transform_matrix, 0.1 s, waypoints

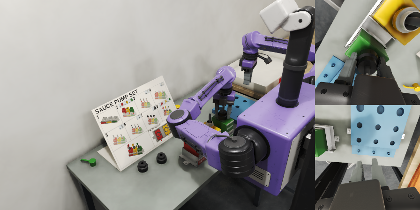R 385 -351 220, 0 0 -100, 26 -97 0, 20. L 382 -148 126, 0 0 -100, 89 46 0, 45. Base. Camera -245 817 925, 63 -56 -54, -69 -72 -7
right matrix: 0.966 0.258 0.000 0.385 0.258 -0.966 0.003 -0.351 0.001 -0.003 -1.000 0.220; gripper: 0.020
left matrix: -0.461 0.887 -0.001 0.382 0.887 0.461 0.000 -0.148 0.001 -0.001 -1.000 0.126; gripper: 0.045
base: 0.000 0.000 0.000

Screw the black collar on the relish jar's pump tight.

right matrix: 0.966 0.258 0.001 0.385 0.258 -0.966 0.002 -0.350 0.001 -0.002 -1.000 0.221
left matrix: 0.264 0.965 0.000 0.382 0.965 -0.264 0.001 -0.148 0.001 -0.001 -1.000 0.125; gripper: 0.039
